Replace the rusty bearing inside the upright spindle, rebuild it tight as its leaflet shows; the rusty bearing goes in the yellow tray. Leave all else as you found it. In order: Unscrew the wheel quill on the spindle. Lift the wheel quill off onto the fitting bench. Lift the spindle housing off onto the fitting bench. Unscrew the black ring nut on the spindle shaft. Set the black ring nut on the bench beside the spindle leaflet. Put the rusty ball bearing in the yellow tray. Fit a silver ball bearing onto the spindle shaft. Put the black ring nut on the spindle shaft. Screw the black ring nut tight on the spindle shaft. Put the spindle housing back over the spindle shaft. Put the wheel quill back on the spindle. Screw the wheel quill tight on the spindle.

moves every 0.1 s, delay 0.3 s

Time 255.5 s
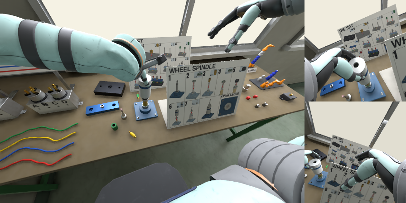C552 R549526327453588497495500600081t513490603i518589604m503590605e624524266 L497569330537591515539500408044t512489605i520433605m504432605e420513278 E481544

L499514497
L499518498
L499520498
L499519498
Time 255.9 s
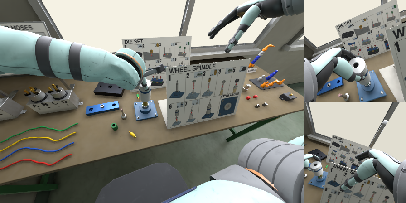C552 R550526327453588497495500600081t513490603i518589604m503590605e624524266 L497575330537591516539500408044t512489605i520433605m504432605e420517279 E481544

L499515498
L498509498
L498506498
L499505498
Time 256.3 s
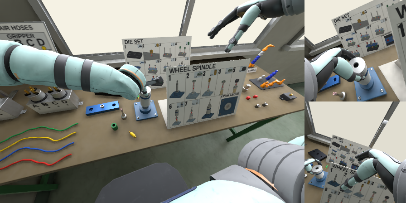C552 R550526327453588497495500600081t513490603i518589604m503590605e624524265 L497585330537591515539499408044t512489605i520433605m504432605e421524282 E481544

L499505498
L500506498t503476495i499512498m501511497
L500503498t501492499i500504499m500504499
Lt500501500i500499500m500499500
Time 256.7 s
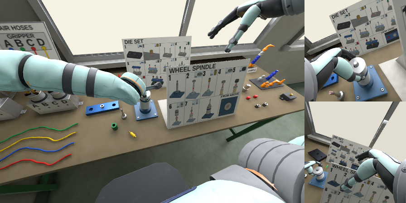C552 R549526327453588497495500600081t513490603i518589604m503590605e624524266 L497590330537591516539500408044t512489605i520433605m504432605e421527283 E481544

L499498498t500501500i500499500
Lt500502500i500499500m500499500
Lt500502500i500498500m500498500
Lt500506500i499495500m500495500
